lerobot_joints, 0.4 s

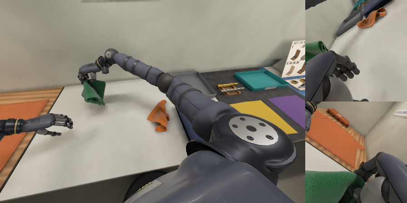R joints 73 17 -57 57 99 -53 -43, 707 1 200, 16 37 -91, 38 83 41, 3, tips 17 43 122, 21 62 126, 4 60 125, -13 54 122, -27 56 109. L joints 67 47 -73 71 130 -72 -84, 558 196 87, -2 -31 -95, 7 95 -31, 50, tips 15 -14 125, 21 -79 126, 4 -80 126, -12 -80 122, -28 -82 110. Torso joints 662. Base. Head -34 49. Camera 115 -44 571, 54 -37 -75, -56 -83 0
{"right_j1.pos": 72.7, "right_j2.pos": 17.3, "right_j3.pos": -56.9, "right_j4.pos": 56.7, "right_j5.pos": 98.6, "right_j6.pos": -53.3, "right_j7.pos": -43.5, "right_grip.pos": 3, "right_thumb_x.pos": 17.5, "right_thumb_y.pos": 42.9, "right_thumb_z.pos": 122.2, "right_index_x.pos": 21.5, "right_index_y.pos": 61.8, "right_index_z.pos": 126.1, "right_middle_x.pos": 3.6, "right_middle_y.pos": 60.2, "right_middle_z.pos": 125.2, "right_ring_x.pos": -12.6, "right_ring_y.pos": 53.7, "right_ring_z.pos": 121.7, "right_little_x.pos": -27.2, "right_little_y.pos": 55.7, "right_little_z.pos": 109.2, "left_j1.pos": 67.0, "left_j2.pos": 47.0, "left_j3.pos": -73.0, "left_j4.pos": 71.0, "left_j5.pos": 130.0, "left_j6.pos": -72.1, "left_j7.pos": -83.9, "left_grip.pos": 52, "left_thumb_x.pos": 14.9, "left_thumb_y.pos": -14.3, "left_thumb_z.pos": 124.7, "left_index_x.pos": 20.8, "left_index_y.pos": -79.3, "left_index_z.pos": 125.5, "left_middle_x.pos": 3.9, "left_middle_y.pos": -79.6, "left_middle_z.pos": 125.6, "left_ring_x.pos": -12.4, "left_ring_y.pos": -80.2, "left_ring_z.pos": 121.5, "left_little_x.pos": -27.6, "left_little_y.pos": -81.7, "left_little_z.pos": 109.6, "t1.pos": 662.5, "forward.pos": 0.0, "left.pos": 0.0, "turn_left.pos": 0.0, "pan.pos": -34.4, "tilt.pos": 48.8}

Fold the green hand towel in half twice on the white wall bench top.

{"right_j1.pos": 72.4, "right_j2.pos": 20.8, "right_j3.pos": -60.1, "right_j4.pos": 62.2, "right_j5.pos": 93.4, "right_j6.pos": -51.0, "right_j7.pos": -33.9, "right_grip.pos": 0, "right_thumb_x.pos": 19.7, "right_thumb_y.pos": 70.5, "right_thumb_z.pos": 107.2, "right_index_x.pos": 19.5, "right_index_y.pos": 40.0, "right_index_z.pos": 117.5, "right_middle_x.pos": 4.4, "right_middle_y.pos": 50.3, "right_middle_z.pos": 120.5, "right_ring_x.pos": -12.4, "right_ring_y.pos": 54.3, "right_ring_z.pos": 121.6, "right_little_x.pos": -27.2, "right_little_y.pos": 55.7, "right_little_z.pos": 109.2, "left_j1.pos": 67.0, "left_j2.pos": 47.0, "left_j3.pos": -73.0, "left_j4.pos": 71.1, "left_j5.pos": 130.0, "left_j6.pos": -72.1, "left_j7.pos": -83.9, "left_grip.pos": 52, "left_thumb_x.pos": 14.8, "left_thumb_y.pos": -14.6, "left_thumb_z.pos": 124.7, "left_index_x.pos": 20.8, "left_index_y.pos": -79.1, "left_index_z.pos": 125.5, "left_middle_x.pos": 3.8, "left_middle_y.pos": -79.5, "left_middle_z.pos": 125.6, "left_ring_x.pos": -12.4, "left_ring_y.pos": -80.0, "left_ring_z.pos": 121.5, "left_little_x.pos": -27.6, "left_little_y.pos": -81.7, "left_little_z.pos": 109.6, "t1.pos": 662.5, "forward.pos": 0.0, "left.pos": 0.0, "turn_left.pos": 0.0, "pan.pos": -34.2, "tilt.pos": 48.8}
